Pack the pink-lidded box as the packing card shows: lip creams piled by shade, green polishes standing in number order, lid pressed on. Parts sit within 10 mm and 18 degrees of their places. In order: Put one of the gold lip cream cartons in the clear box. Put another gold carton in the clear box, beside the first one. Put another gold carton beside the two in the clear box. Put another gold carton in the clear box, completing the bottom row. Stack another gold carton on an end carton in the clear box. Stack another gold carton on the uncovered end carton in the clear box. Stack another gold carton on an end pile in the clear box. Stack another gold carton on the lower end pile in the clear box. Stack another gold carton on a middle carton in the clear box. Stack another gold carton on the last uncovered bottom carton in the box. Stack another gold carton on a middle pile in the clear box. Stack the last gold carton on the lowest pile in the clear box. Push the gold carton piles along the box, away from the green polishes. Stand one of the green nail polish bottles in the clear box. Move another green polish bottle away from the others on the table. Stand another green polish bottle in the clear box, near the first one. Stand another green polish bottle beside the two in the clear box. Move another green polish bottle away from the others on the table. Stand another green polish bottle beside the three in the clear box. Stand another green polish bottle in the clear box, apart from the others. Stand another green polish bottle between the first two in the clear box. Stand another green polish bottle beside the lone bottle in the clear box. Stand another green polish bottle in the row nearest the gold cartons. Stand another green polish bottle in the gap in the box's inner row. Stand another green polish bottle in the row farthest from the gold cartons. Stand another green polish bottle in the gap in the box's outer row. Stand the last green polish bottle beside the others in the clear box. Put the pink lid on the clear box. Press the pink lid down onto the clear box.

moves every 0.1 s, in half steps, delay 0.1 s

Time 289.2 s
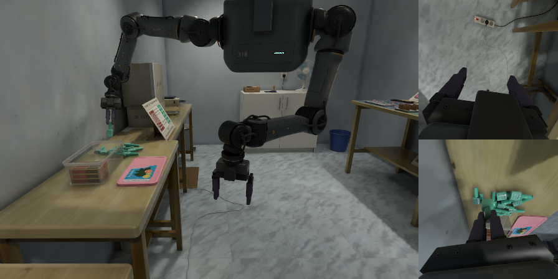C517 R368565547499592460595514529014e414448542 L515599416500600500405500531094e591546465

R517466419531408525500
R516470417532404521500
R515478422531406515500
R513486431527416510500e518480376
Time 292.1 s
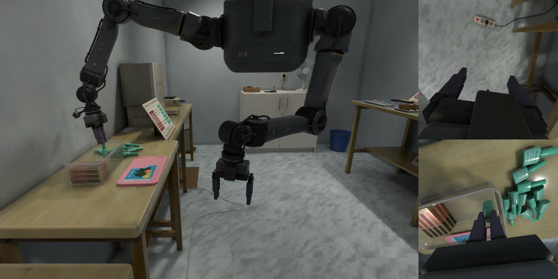C517 R377578502516599498504501600014e411444504 L515599416500600500405500531094e591546465

R500520500e495516520
R500512500e497510513
Re498506507
R500502500
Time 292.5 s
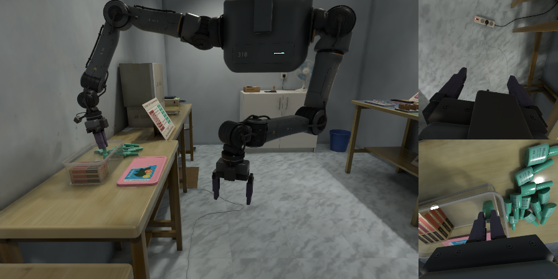C517 R377583502516599498504501600014e410448508 L515599416500600500405500531094e591546465

R500502500
hold
R500502500500500500514
R500502500500500500506
hold
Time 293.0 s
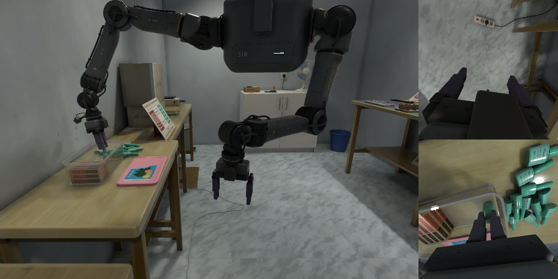C517 R377583502516599498504501600014e409448508 L514599416500600500405500531094e591546465

hold
R500498500
R500482500500500500497
R501464496
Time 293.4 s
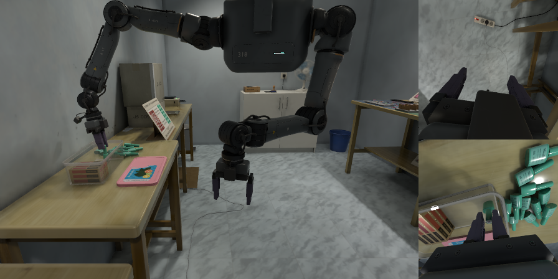C517 R377583502516599498504501600020e409448509 L515599416500600500405500531094e591546465

R500440492
R507426496500500502500
R533438510501500514500
R563462529501498529497e534420487
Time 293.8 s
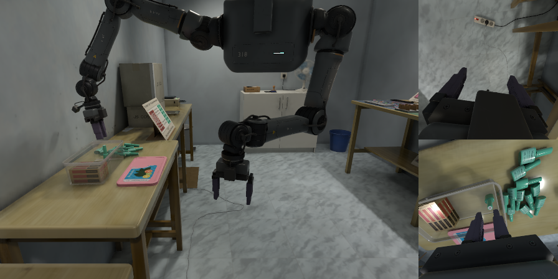C517 R379569501513599498503501600025e412437508 L514599416500600500405500531094e591546465

R581488543501496535500e530440486
R585506549502498539500e517468494
R585512549502498541500e505492503
R584514547502496539500e491514513
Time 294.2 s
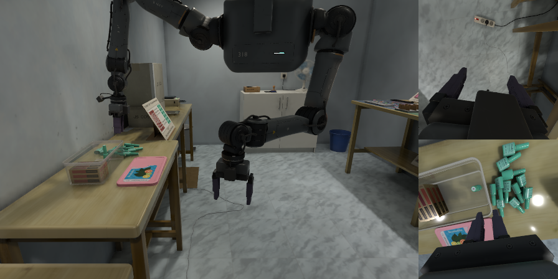C517 R394567509490599499502501600021e418424506 L515599416500600500405500531094e591546465

R579524542501496535500e475546525
R565536537502498532500
R541544523501500520500
R515544511501500510500
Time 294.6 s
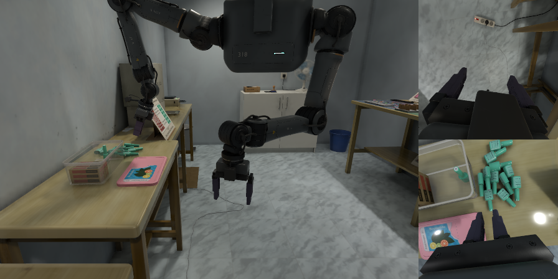C517 R412574520462592500499500600022e414433511 L515599416500600500405500531094e591546465

R501530504
R500514500
hold
hold
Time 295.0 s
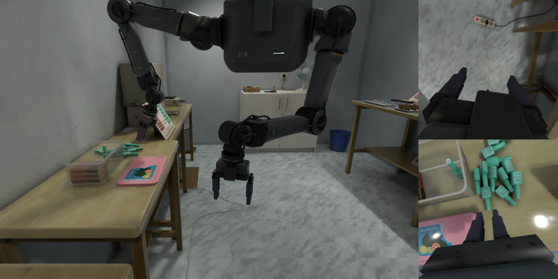C517 R413579520459591500499500600022e411442518 L514599416500600500405500531094e591546465

hold
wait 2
R496514501
R494528500
R490542501
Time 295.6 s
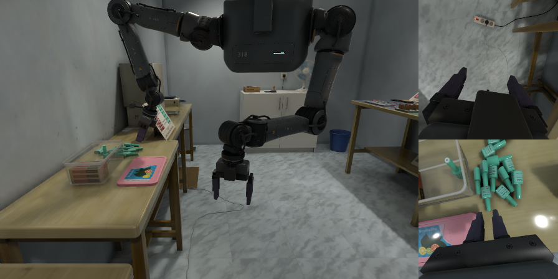C517 R413581520459591500499500600022e410443518 L514599416500600500405500531094e591546465

R487552499
R488548501
R488538501
R485532500
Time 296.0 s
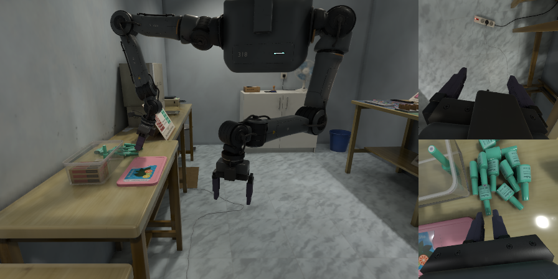C517 R410592520459591500499500600022e409453526 L515599416500600500405500531094e591546465

R487528499
R492520500
R494514500
hold
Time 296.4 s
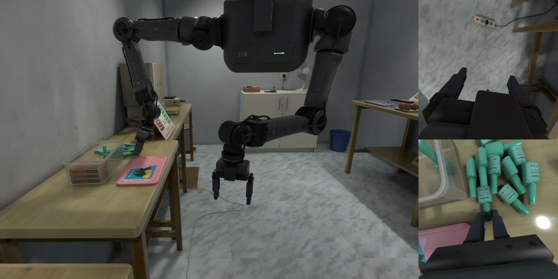C517 R408597520459591500499500600022e409459531 L515599416500600500405500531094e591546465

hold
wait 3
R502500501
hold
hold
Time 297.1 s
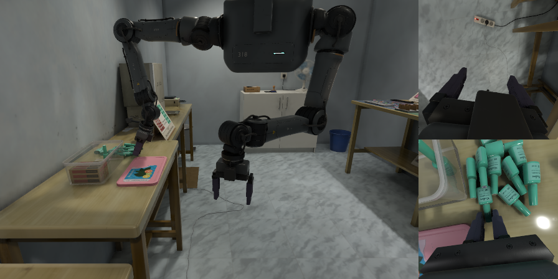C517 R407598520459591500499500600022e409460531 L515599416500600500405500531094e591546465

hold
R500500500500500500497
R500500500500500500496
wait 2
R500500500500500500497
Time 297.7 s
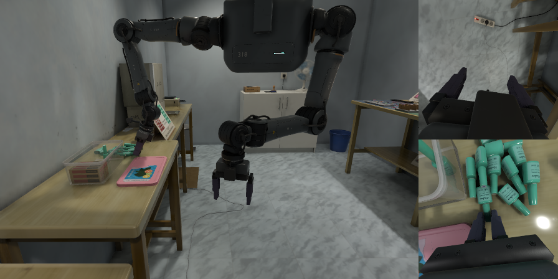C517 R408598520459591500499500600018e409460531 L515599416500600500405500531094e591546465

hold
R500500500500500500497
hold
hold
R500500500500500500496
R500500500500500500509
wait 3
R500490500
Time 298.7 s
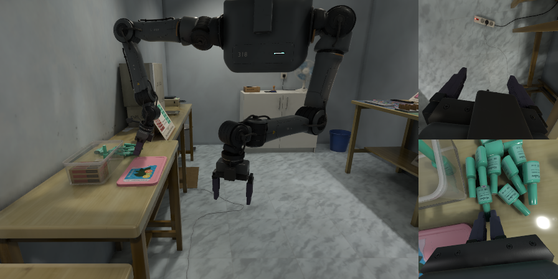C517 R408598520459591500499500600014e409460531 L515599416500600500405500531094e591546465

R500472500
R498448500
R500428498e503424439
R500416500500502502509e511416431
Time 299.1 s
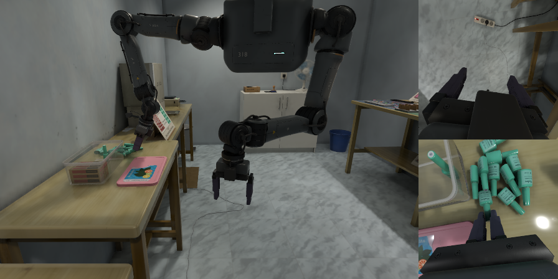C517 R408589520459591500499500600014e409453526 L515599416500600500405500531094e591546465

R500410500e522412431
R500404500500500502500e532406438
R498398500e544400444
R494402500494510500500e554400453
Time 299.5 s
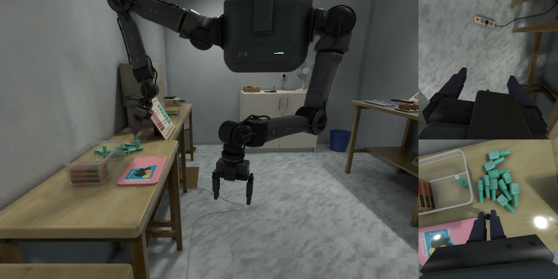C517 R408568520458591500500500600014e414433511 L515599416500600500405500531094e591546465

R489410499484530496500e562404474
R483432498477554491500e556418517
R477464498468578489500e536444561
R472490497466590486500e516476564
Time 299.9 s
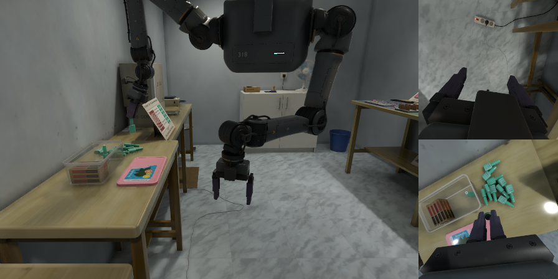C517 R405551520462592500530513595014e426412507 L515599416500600500405500531094e591546465

R472502497467594486500
R472506497469596485500
R472508495470598487500
R470506497474598486500e494510526
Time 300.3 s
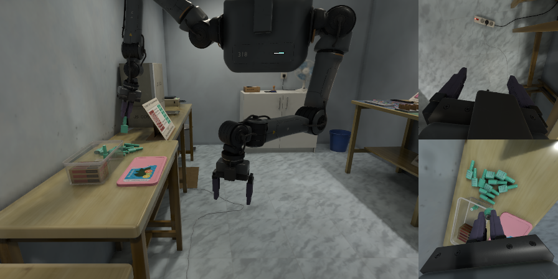C517 R399552519472596500586525545014e428409518 L515599416500600500405500531094e591546465

R472506497476598486497e493512522
R472508495480598486496e490518527
R472508495482600486500e489518532
R472506497484600485500e489520532
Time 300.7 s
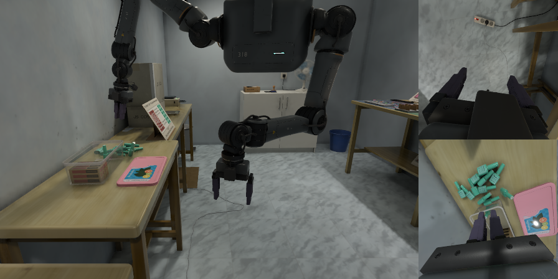C517 R392553518483599500594516470011e426412525 L515599416500600500405500531094e591546465

R472506497486600487497e489524530
R479506497492572492500
R492502500497530497500
R500500500
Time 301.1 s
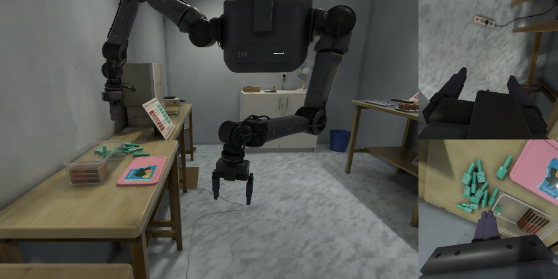C517 R387554517491600500560505420001e424416531 L514599416500600500405500531094e591546465

hold
R500500500500500500500
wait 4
R490516511498490499519
R477536524494480500500
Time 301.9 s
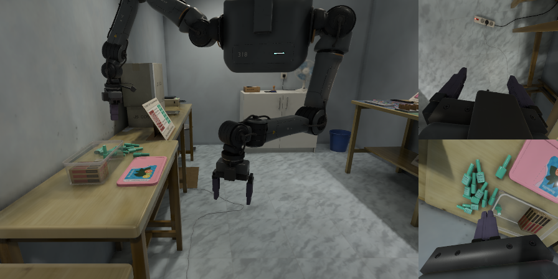C517 R387554518491600500560505420001e424416531 L515599416500600500405500531094e591546465

R462556538489470499500
R451566550485458500500
R438564563482446502500
R428556574479440505500
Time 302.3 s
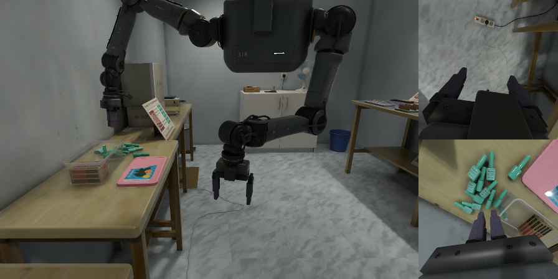C517 R380566525494599491576499436020e418428535 L515599416500600500405500531094e591546465

R426544576477440508500
R430534573478442510500
R441526560480452511500
R455520544484464510500
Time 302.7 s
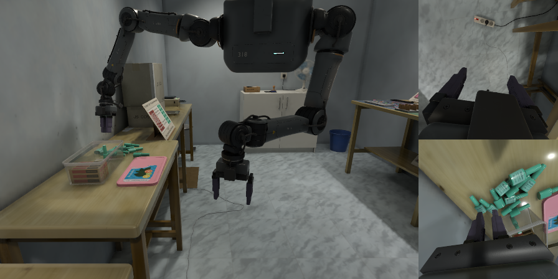C517 R364576542498596472597496476020e413450542 L514599416500600500405500531094e591546465

R469514531489474507500
R482508517493484504500
R491504506497492503500
hold
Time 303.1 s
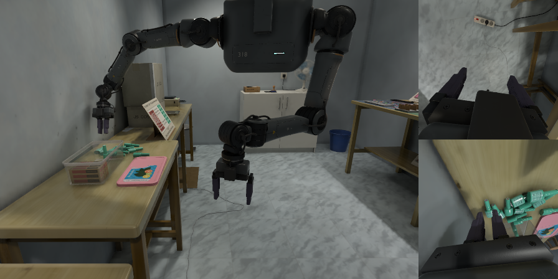C517 R357579549500593464600499498020e413471545 L515599416500600500405500531094e591546465

hold
R500500500498500500500
hold
R500502500500500500500
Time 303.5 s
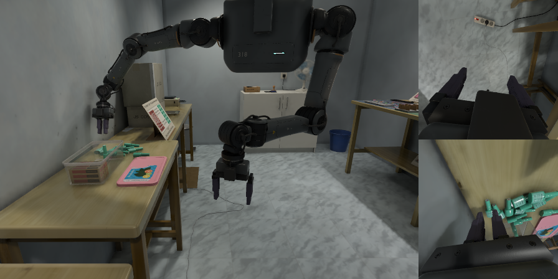C517 R356579549500593463600500499020e414473545 L514599416500600500405500531094e591546465

hold
hold
hold
R500512498
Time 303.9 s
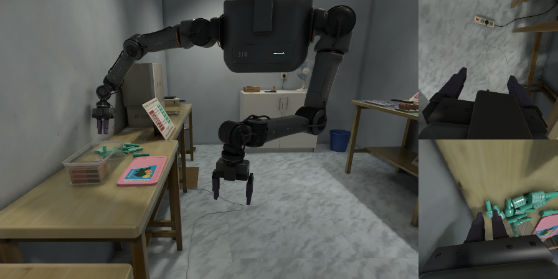C517 R356580549500593463600500499020e414474545 L515599416500600500405500531094e591546465

R499526494502500500500
R502542491504500501500
R499552488504498501500
R499548488
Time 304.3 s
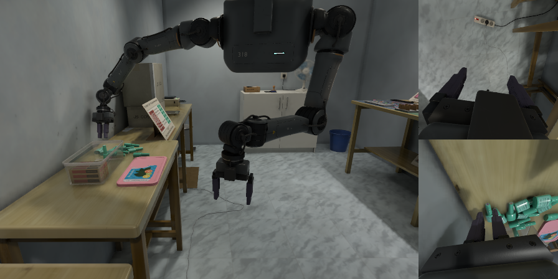C517 R356586548500594465600500499020e414477544 L515599416500600500405500531094e591546465

R500540492502500500500
R498534492
R499530490
R500522492
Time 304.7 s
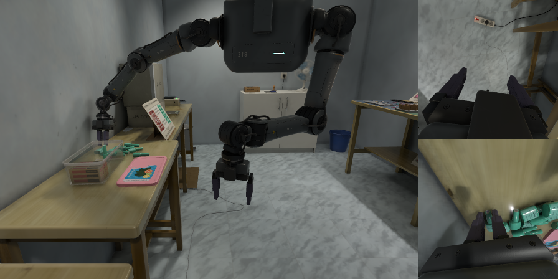C517 R356595546500594466600499500020e417488544 L515599416500600500405500531094e591546465

R499514494
hold
hold
hold
hold
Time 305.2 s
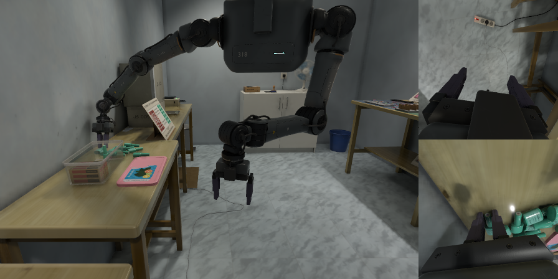C517 R356598545500594466600500500020e418492545 L515599416500600500405500531094e591546465

R500500500500500500497
R500500500500500500496
hold
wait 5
R500500500500500500497
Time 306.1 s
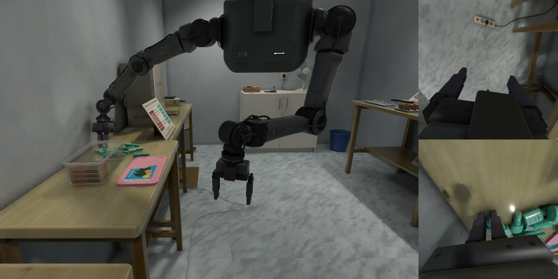C517 R356598545500594466600500500016e418492544 L515599416500600500405500531094e591546465

hold
hold
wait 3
R500498498
R497482497502500501500e478448487
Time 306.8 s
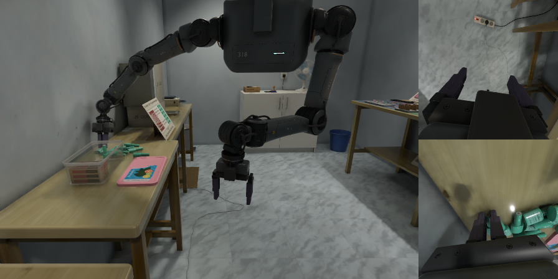C517 R356598544500594466600500500014e418492544 L515599416500600500405500531094e591546465

R496464499507500502500e466402482
R493446504511502501500
R501438506512500499500
R509430504514498497500e504388524 Le500502500
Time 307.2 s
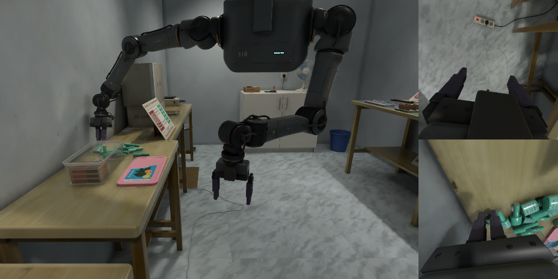C517 R355589544498596471600501499014e413474542 L514599415500600500405500531094e591546465

R506418499516498498500
R505410486518484506500
R510414467517454516500
R521430451518428522500
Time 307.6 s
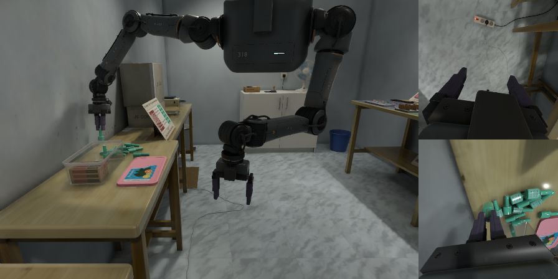C517 R357571543498598482599504509014e415449546 L514599416500600500405500531094e591546465

R529448443519414526500
R530460441519406526500
R532466438520402524500e514440459
R530472439522404523500
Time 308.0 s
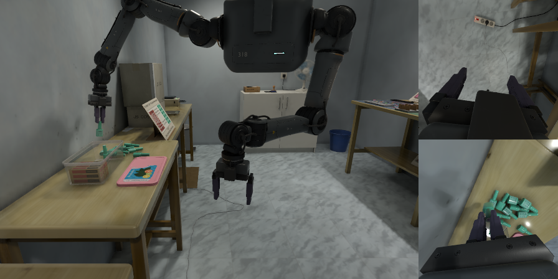C517 R364560531486599492569516570014e418430539 L515599416500600500405500531094e591546465

R529480443524410521500
R527488450525422516500
R521494462521438511500
R514498474514458507500
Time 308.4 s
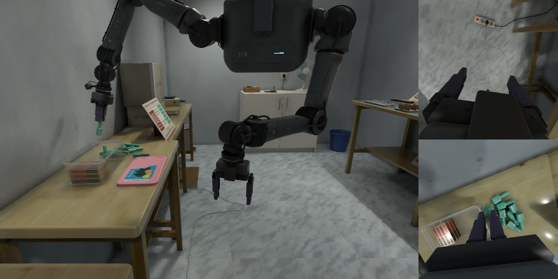C517 R370556519475597498511505599014e421421529 L515599416500600500405500531094e591546465

R507498486507478504500
R503498495503490503500
hold
hold
